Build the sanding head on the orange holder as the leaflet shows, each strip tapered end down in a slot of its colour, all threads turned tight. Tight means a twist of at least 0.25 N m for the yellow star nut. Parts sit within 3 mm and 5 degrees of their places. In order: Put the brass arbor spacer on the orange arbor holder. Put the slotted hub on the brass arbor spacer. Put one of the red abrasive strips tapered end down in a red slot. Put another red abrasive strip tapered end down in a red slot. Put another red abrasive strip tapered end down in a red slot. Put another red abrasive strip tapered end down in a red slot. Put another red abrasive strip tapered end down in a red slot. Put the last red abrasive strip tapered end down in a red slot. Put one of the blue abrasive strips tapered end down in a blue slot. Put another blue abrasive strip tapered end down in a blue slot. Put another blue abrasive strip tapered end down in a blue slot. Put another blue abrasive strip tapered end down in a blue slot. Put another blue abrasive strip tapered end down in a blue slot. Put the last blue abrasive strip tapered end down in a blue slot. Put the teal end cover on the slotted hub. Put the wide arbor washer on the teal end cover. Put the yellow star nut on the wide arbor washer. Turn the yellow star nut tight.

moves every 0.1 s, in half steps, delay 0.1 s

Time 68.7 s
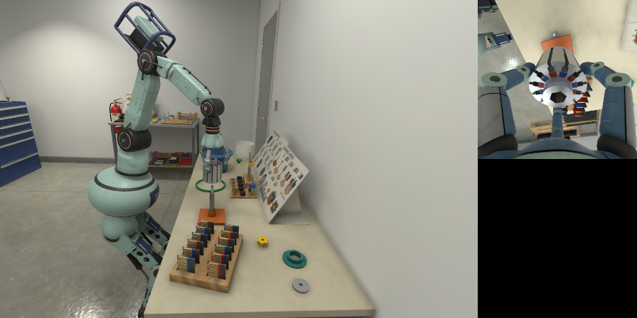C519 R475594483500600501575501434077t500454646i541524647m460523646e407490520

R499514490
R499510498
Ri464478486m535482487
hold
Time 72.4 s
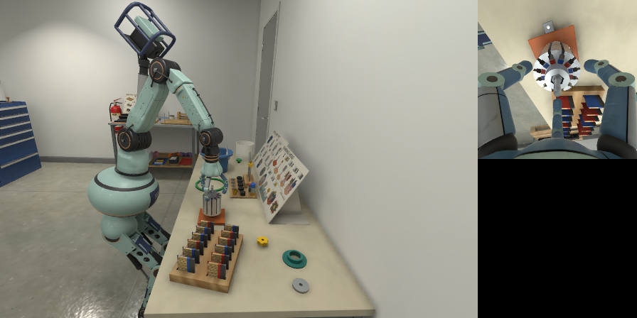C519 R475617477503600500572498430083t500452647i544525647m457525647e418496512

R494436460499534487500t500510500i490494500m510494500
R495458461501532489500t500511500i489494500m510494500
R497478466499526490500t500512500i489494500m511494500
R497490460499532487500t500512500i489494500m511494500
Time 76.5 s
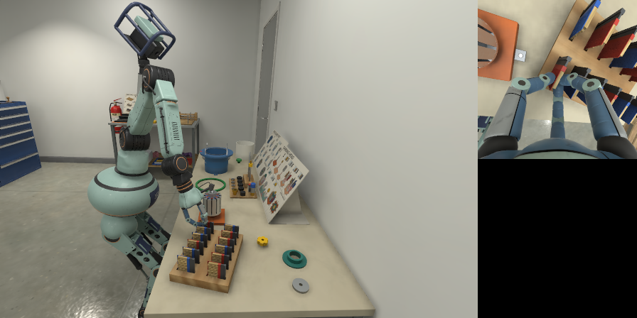C519 R469637442540591493482500402004t500488646i506506644m493506644e421506488

R500496500t500514493i491490493m510491493
R500478500i492490494m508491494
R500458503497496500500t500513493i493490494m507491494
R496444511487478503500i494490495m506491495
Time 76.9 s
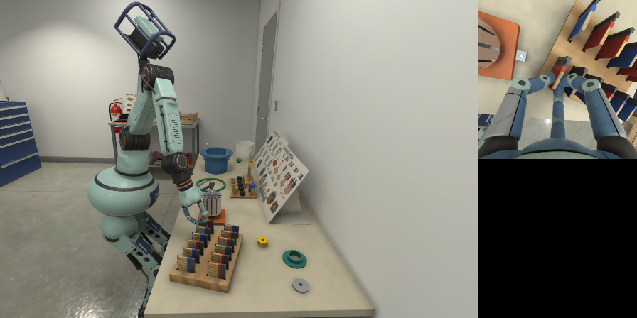C519 R469634442540591493482500402004t500488646i506506644m494506644e420505489

R496438520478456508500t500512494
R495444531467434513500i495490495m505491496
R493454538458414518500m504491496
R493456543456406520500i496491496
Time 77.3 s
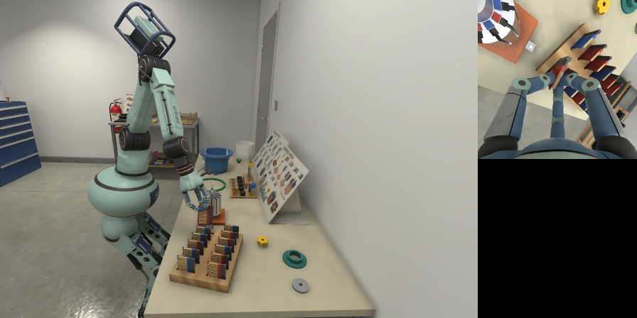C519 R468621447537592489523480405004t500488646i506505644m493505644e414498499

R493458543456404523500t500512494i497491496m503492497
R496458544457402524500i498491497m502492497
R497458542459402526500i498492497m502493498
R497460542463402527500t500511494i499492497m501493498
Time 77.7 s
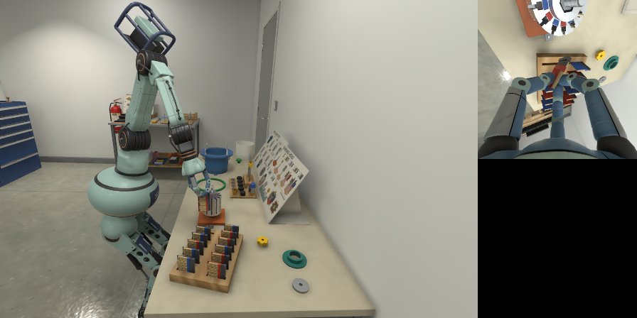C519 R467612457531594484583465457004t500487647i507505644m493505644e407491511

R497462542464402529500
R499462541463400530500i500492498m500493498
R500464540465404530500
R502464541468402533500t500512494
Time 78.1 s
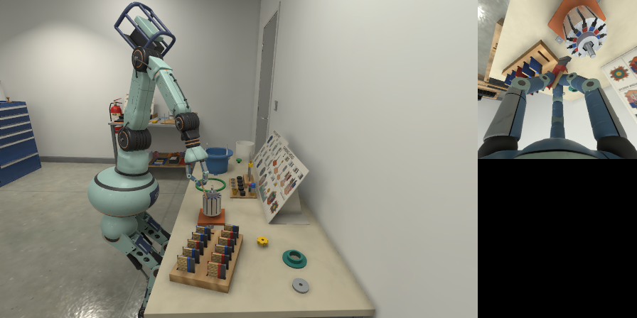C519 R466603466525594478592484536004t500487647i507505644m493505644e400488521

R503468543469402535500
R504472541471400536500t500511495i492495495m507495495
R504474541474400537500
R507478542476404537500
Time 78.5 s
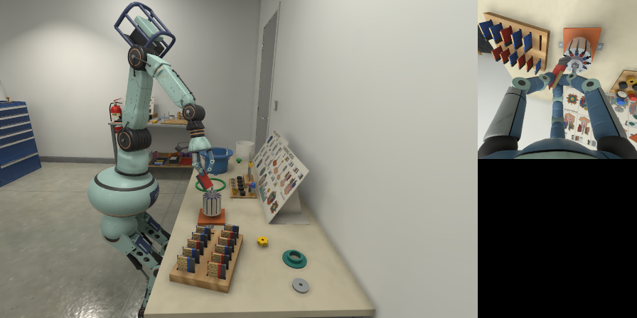C519 R467596475519594473540518590004t500487647i507506644m493505644e394486526

R507482542476404540500
R507490542477400541500t500510495i494493495
R510498542479402543500
R512502540482404543500
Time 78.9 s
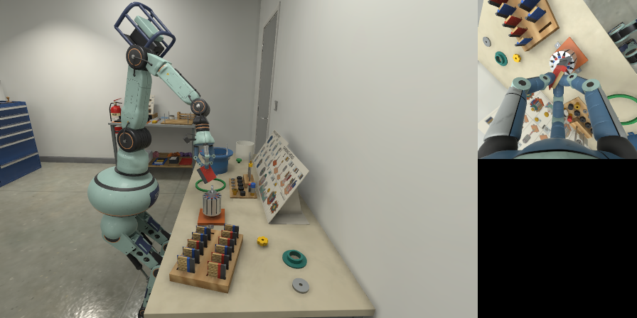C519 R468593484512594467461535585004t500488647i506506644m494506644e392485528

R513504542483404544500i494493496m505494496
R512510540486404544500
R512518538489410545500
R511530530490426538500
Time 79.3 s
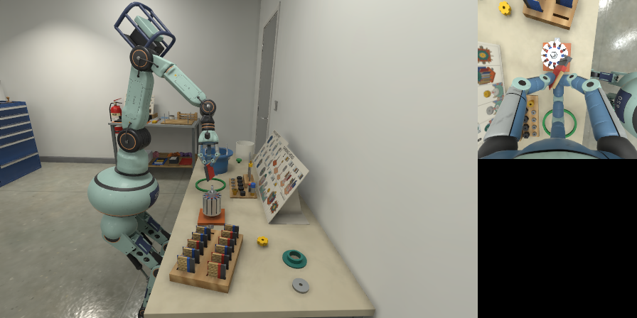C519 R471595493507592462407519531004t500488647i506506644m493506644e395486528

R510544523494442529500
R505548514496466517500
R502546509498484507500
R500540503500494503500
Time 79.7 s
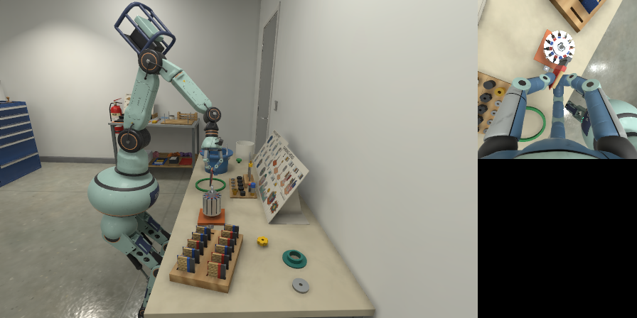C519 R472604498503591459400501493004t500488647i506506644m493506644e404488528

R500532500
R500518500
hold
R500500500
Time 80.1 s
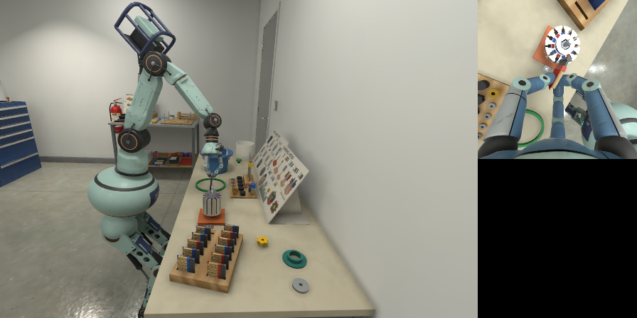C519 R472610498503591459400500492004t500488647i506506644m493506644e409490528

Ri495492496m505493497
hold
R500500500499500498500
R500500500499498496500t500509495i494495496m505495496
Ri495495496
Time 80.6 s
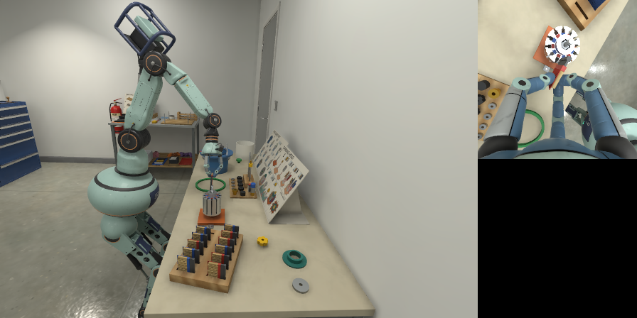C519 R472609498504591459400501492004t500488647i507506644m493506644e408490528

R500498500499498496500t500508496m504496497
R503498500499498496500t500509496
R501498502499498496500t500510495i493494495m506494495
R500498500499498496500t500511495m507494495
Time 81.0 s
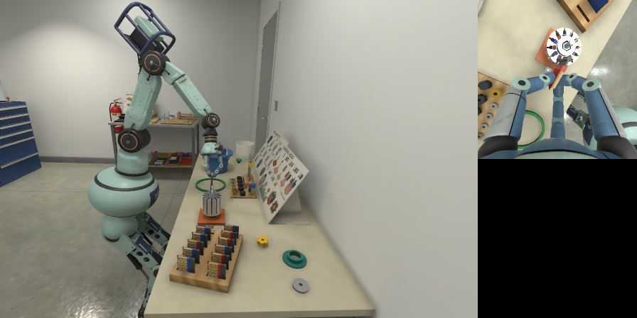C519 R473609498507591459401504490004t500488646i506506644m493506644e407490528

R500498500499498496500
R502500499499498496500i493493495
R502500499499498496500
R500500500
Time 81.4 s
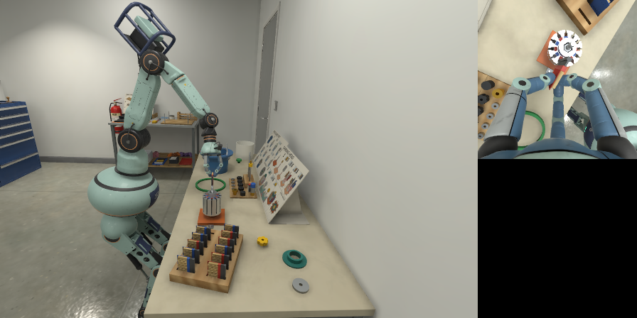C519 R473609498511590458401507489004t500488647i506506644m494506644e406489528

hold
hold
Rt500510495i494494496m506494496
R500502500500498500500
R500504500
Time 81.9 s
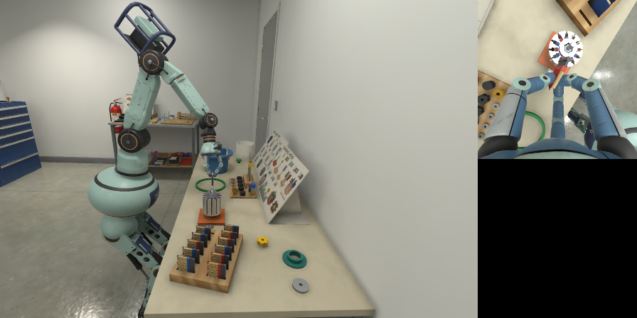C519 R473609498512590458401508488004t500488647i506506644m494506644e405489528

R500506500500498500500
R500508500
R500510500
R500510500
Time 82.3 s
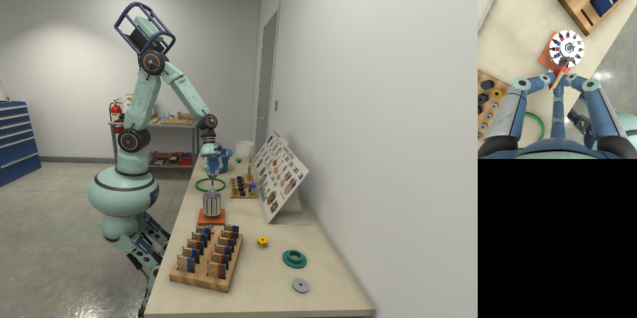C519 R473611498513590458401508487004t500488647i506506644m494506644e407490528

R500506500
hold
hold
R500516500
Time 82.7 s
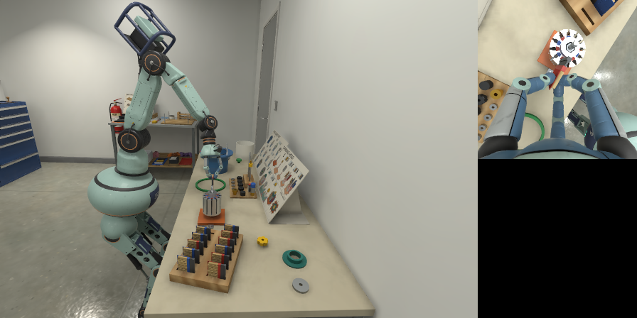C519 R473612498513590458401508487004t500488647i506506644m494506644e407490528

R500532500502500499500
R500542500
R500548500
R500548500
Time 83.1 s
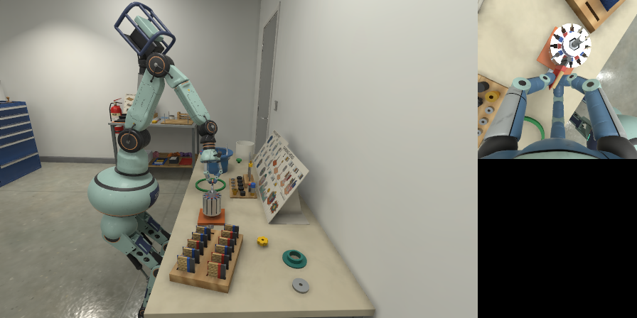C519 R473620498513590459401508487004t500488647i506506644m494506644e414493528

R500542500t500507497i495495497m504496498
R500534500t500502499i498498499m501499499
R500522500t500499500i501501500m499500500
R500512500t500497500i503502500m497502500
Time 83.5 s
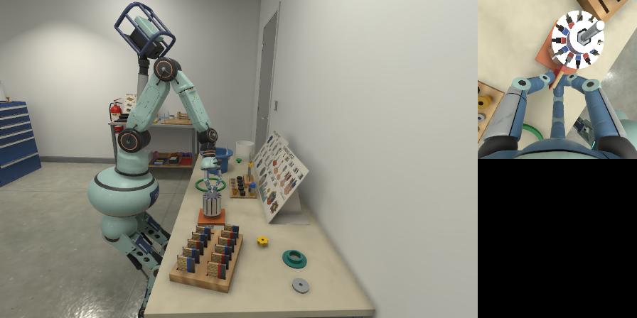C519 R473628498513590459401508487005t500487647i506506645m493506644e420496527

Rt500496500i504502500m496502500
Rm497502500
Rt500497499i503501500
R500496500i504501501m497501501
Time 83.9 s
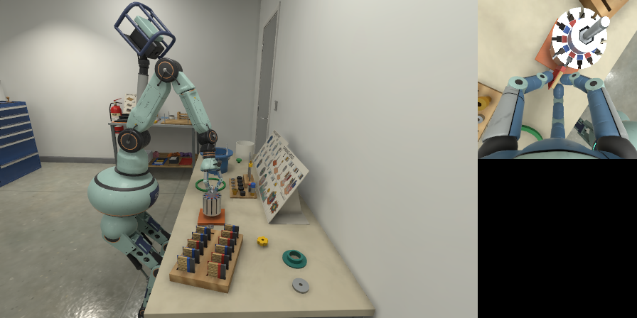C519 R473628498513590459401509487013t500483647i510508645m490508644e421496527

R500480500t500499500i504501502m496500502
R500460497503506497500t500495500i508503502m492503502
R502436487506526489500
R504424475510546481500t500496500i506502501m494502501
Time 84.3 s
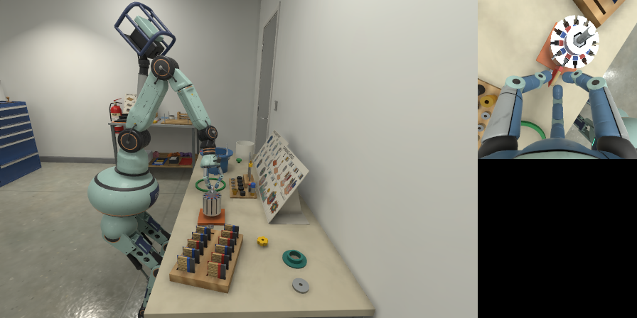C519 R473622497513591460401511491022t500480646i516510646m485510646e417494527

R508428461517570471500i503501500
R512446453521586466500m498500500
R515468450521594466500
R515482450521596466500
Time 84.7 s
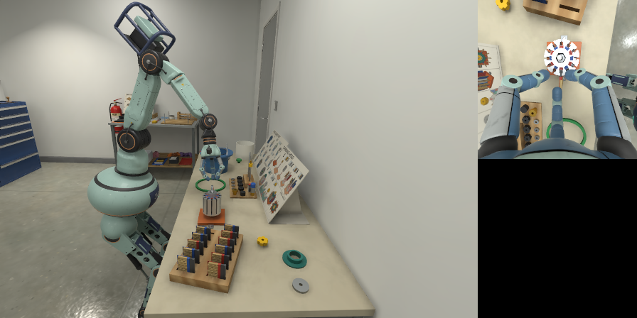C519 R475608488513593465417530548030t500477647i520512646m480511646e406489526

R515490450519596467500
R513494448519596467500
R513496448520598469500
R513496448520600472500
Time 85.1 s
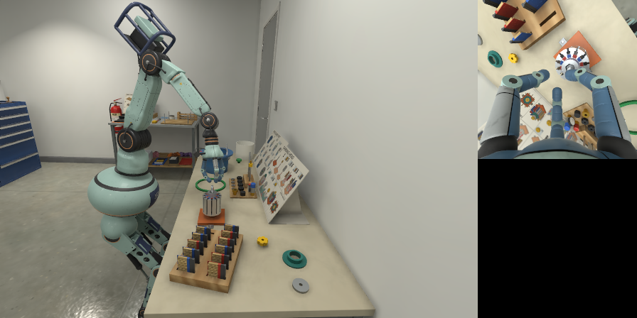C519 R478606477512595471481531593030t500477647i520512646m480511646e409490522

R513500448520598474500
R513504448520598474500
R515512450519598476500
R513520448518600479500
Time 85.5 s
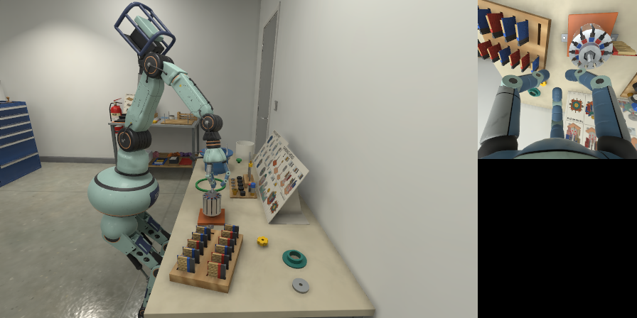C519 R481607466511597477557513581030t500477647i520512646m480511646e413493517

R513526448520598480500
R513530448520602480500
R513530448518602481500
R515530450518600484500
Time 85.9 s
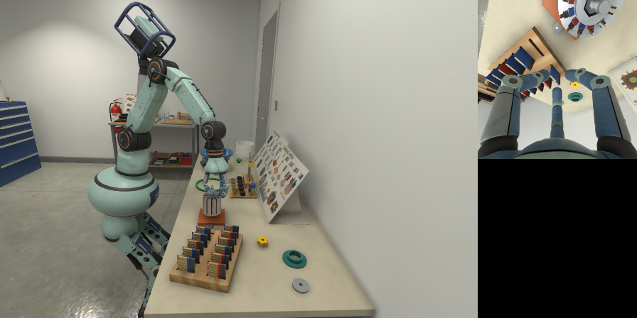C519 R484613455510598483598493519030t500477647i520512646m480511646e421498508

R513530448519602486500
R513530448518604487500
R513532448518604490500
R513532448518602490500
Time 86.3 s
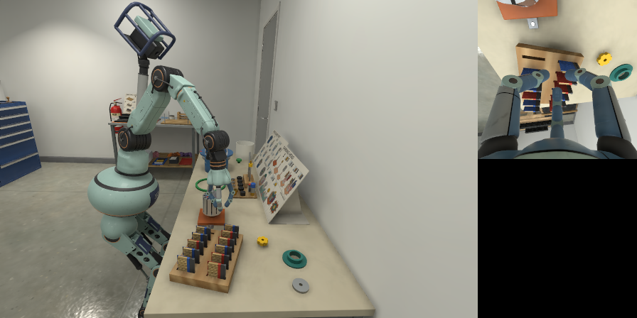C519 R487620444509599490581487442030t500477647i520512646m480511646e427506499

R512530450516602491500
R512528450516600494500
R513526457514588495500
R511524464513574497500
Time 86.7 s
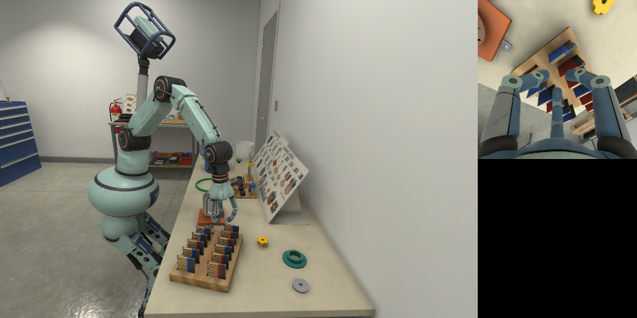C519 R490626433508600496518494402030t500477647i520512646m480511646e432515489

R507522475509554498500
R502520485504532499500
R500512494502516499500
hold
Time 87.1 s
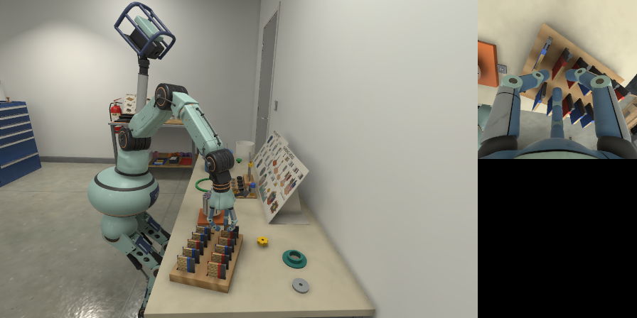C519 R491631428508600499482500402030t500477647i520512646m480511646e435522483

hold
hold
R502500499
R503506497
R503518495
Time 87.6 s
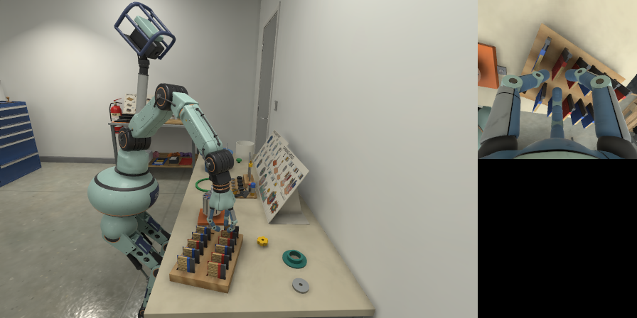C519 R492631428509600498481500402030t500477647i520512646m480511646e435522483

R503526495t500511500i490494500m510495500
R502528499t500507498i492495497m508496497
R500520500t500504500i497498500m503499500
R500510500t500505500i496498500m504498500
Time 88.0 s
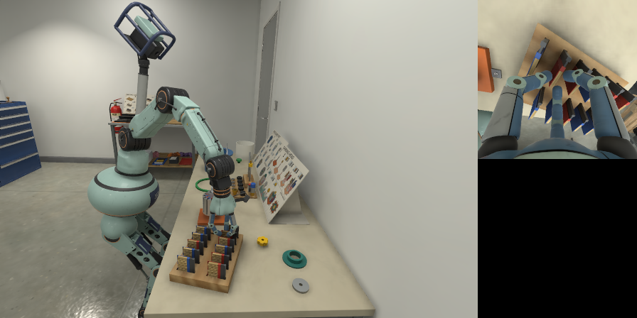C519 R492636427509600498481500402017t500484646i514508646m485508646e436525481

Rt500503501i499499502m501499502
Rt500504501i497498501m503498501
Rt500504498i495497497m505497497
Rt500513492i484490489m516491489
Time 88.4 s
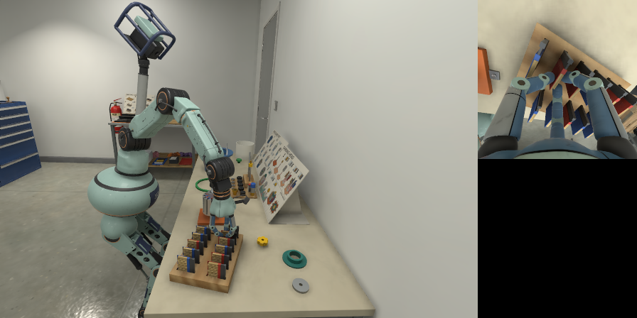C519 R492637427509600498481500402013t500486647i512507647m487507647e437526481

Rt500519488i478487483m522487483
R500490500t500514492i486490490m513490491
R500472500t500516492i488489492m511490493
R495444507t500517490i487488490m512488491
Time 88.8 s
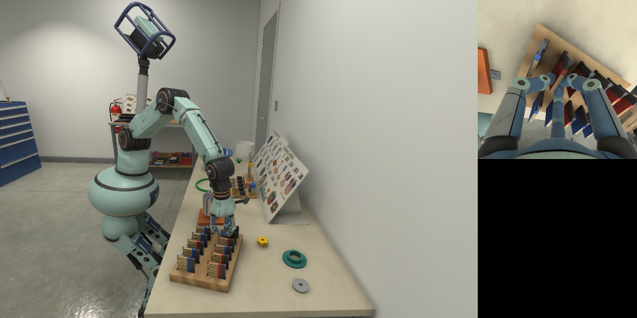C519 R492636427509600498481500402003t500489645i506506643m494506643e437525481

R489416518500502500500i487487490
R478404538502504499500t500516491i488488490m511488491
R466412562503506500500i489488491m510488492
R456426581504508499500t500515492i490488492m509489493
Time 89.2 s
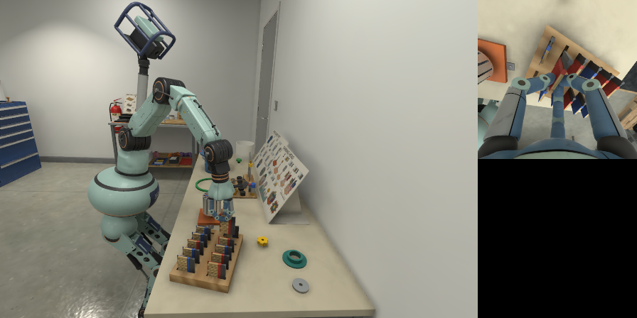C519 R489618433510600498479500402003t500488646i506506644m494506644e428510491

R450438592504510499500i491488492m508489493
R444446597504510499500t500514492i492488493
R444448597504510499500m507489494
R444450597506510500500t500513493i488491492m511492492
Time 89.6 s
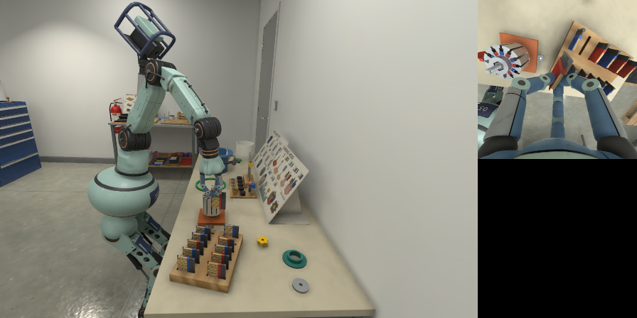C519 R479606450511599499473502404003t500488646i506505644m494505644e418499503

R447456592506510500500i489492492
R455464579504508499500
R463474567504506499500m510492493
R466486562506506500500
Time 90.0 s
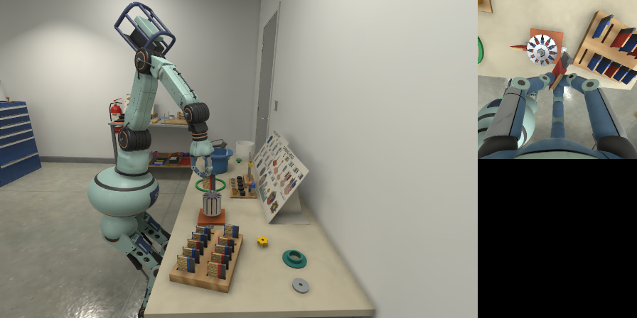C519 R468596470513599501466505406003t500488646i506505644m494506643e403489518

R465498563506506500500
R469516556503506500500
R479536540
R487546522503502500500
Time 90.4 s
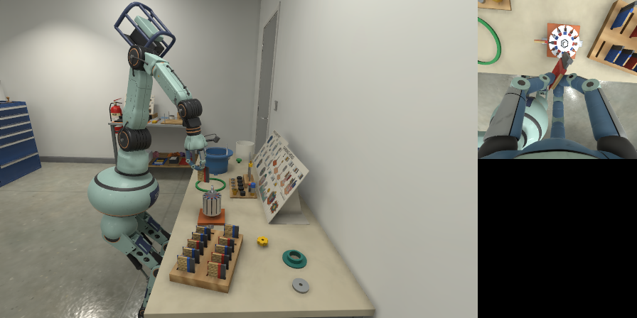C519 R460596483514599502462507408003t500488646i506506644m494506643e393486526

R495548510
R500542503
R498534501
R500522500
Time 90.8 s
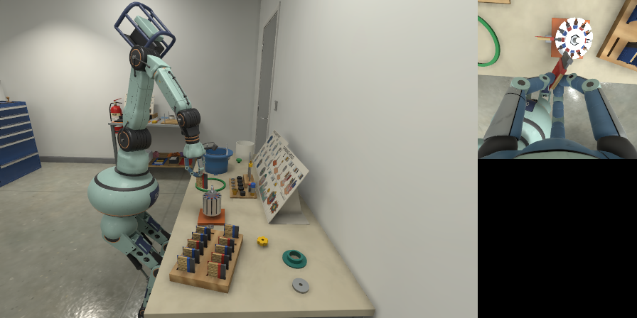C519 R459606486513599503461508408003t500488646i506506644m494506643e397487524

R500510500
hold
hold
R499500498498502501500
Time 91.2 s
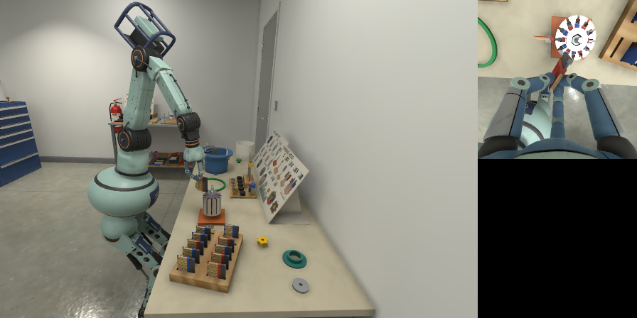C519 R459609486513599503461508408003t500488646i506506644m494506643e399487523

R499502498497506500500
R497502500497506500500
R498502501498504501500
R500502500498502501500
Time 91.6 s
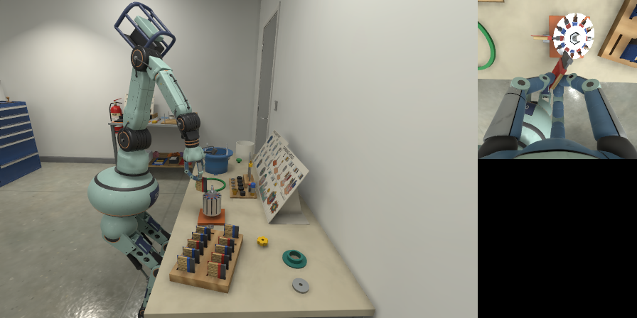C519 R458609486513599501458507410003t500488646i506506644m494506643e398487523

hold
hold
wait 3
R500504500
R500508500
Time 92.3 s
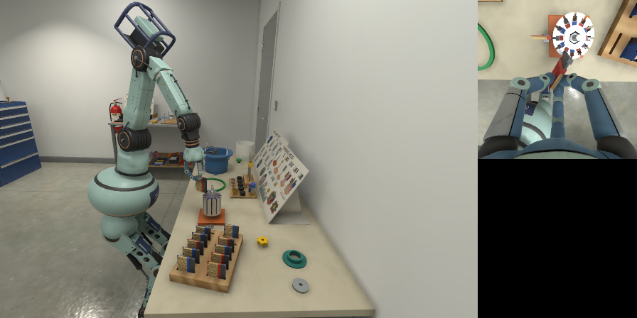C519 R458609486513599501457506410003t500488646i506506644m494506643e398487523

R500510500
R500510500
R500508500
hold
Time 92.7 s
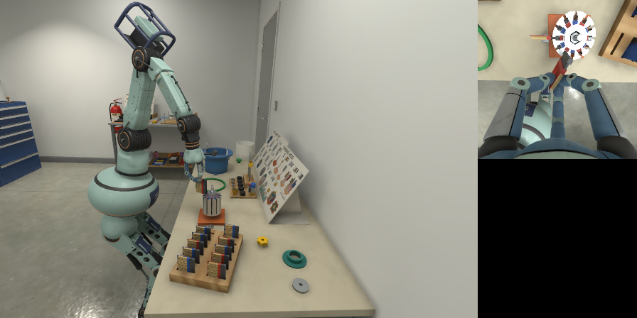C519 R458611486513599501458506410003t500488646i506506644m494506643e400487522

hold
hold
R500514500500498500500
R500530500
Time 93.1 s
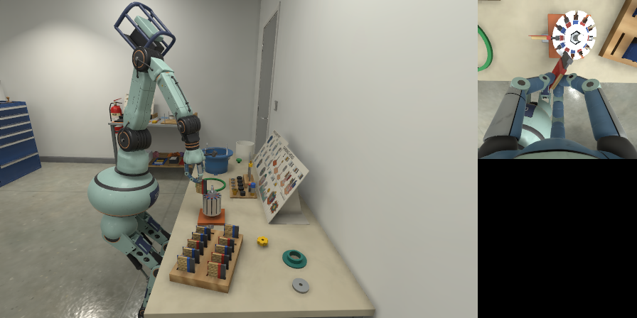C519 R458612486513599501458506410003t500488646i506506644m494506643e400488522

R500542500
R500546500
R500544500
R499538498t500510495i492494495m507494495
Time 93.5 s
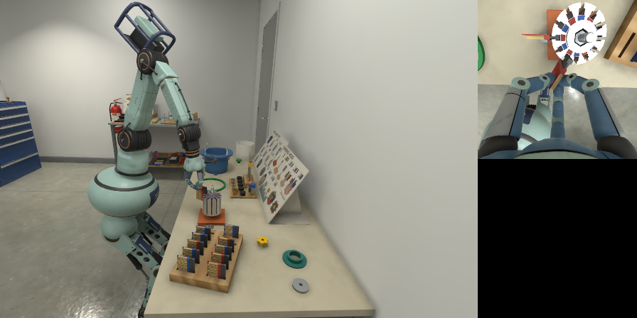C519 R458621486513599501458506409003t500488646i506506644m494506643e406490518

R499530498t500503498i497498498m503498498
R500522500t500499500i501501500m499500500
Rt500497500i503502500m497501500
Rt500497500i503502500m497502500
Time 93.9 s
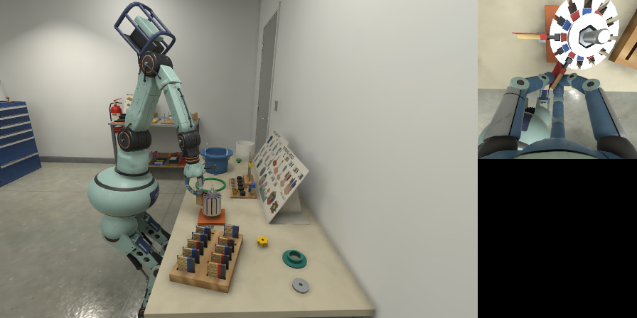C519 R458627486513599501458506409006t500486646i507506644m493506644e411492515

R500500500
hold
R500500500t500499500i504501501m496501501
R500496500t500498500i505501502m495501502
R500478500i505501502m495501502
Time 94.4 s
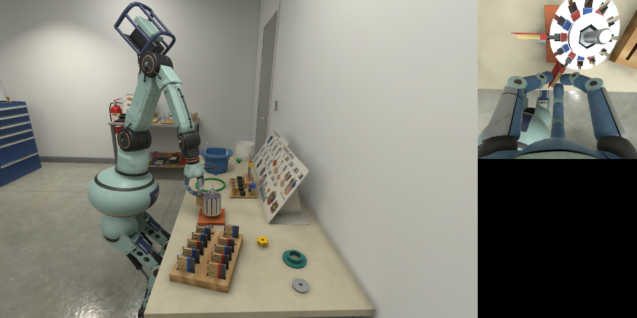C519 R458627486513599501458506409012t500483646i510508644m490508644e412492515

R502458496499498498500t500494500i508503501m492503502
R510436478i506503501
R518424457499496498500
R528434435497494497500
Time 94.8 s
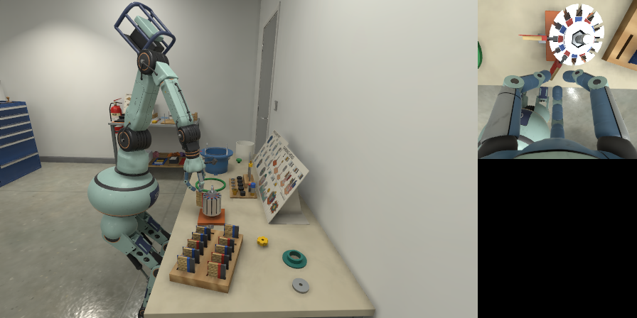C519 R459619484514599500459506409025t500478646i517510646m483510646e406490518

R536454420497492497500
R535480421497492497500i501500500
R533504428496494495500
R538524422496492495500
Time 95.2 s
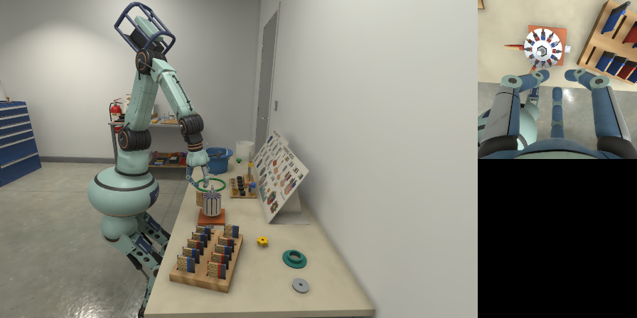C519 R466608468516599500464506407029t500477646i519511647m481511646e407491515

R543538406495490494500
R547546395495492494500
R550548393492492494500
R550548393492490494500
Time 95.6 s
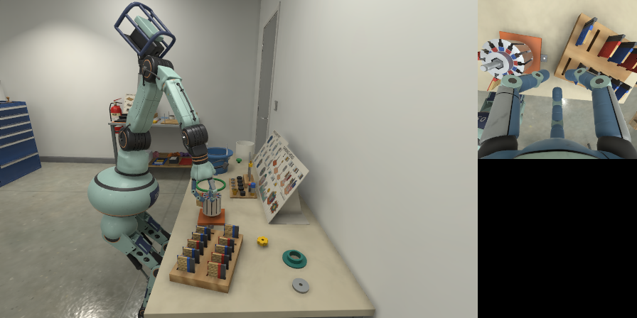C519 R475615449519598499471505405030t500477646i520511647m480511646e418499500

R547548395493490492500
R543546406495492494500
R536542423495492494500
R526532445
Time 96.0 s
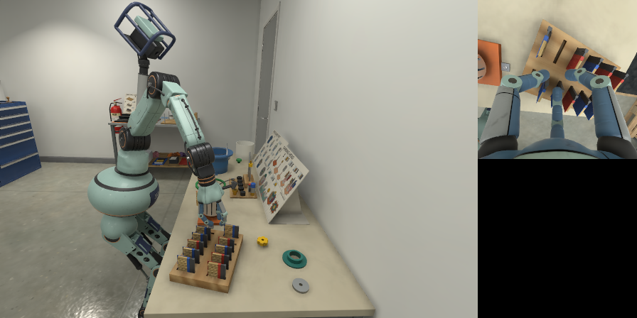C519 R486626426523597497478502403030t500477646i520511647m480511646e427514484

R515522466496498495500
R508510485
hold
hold
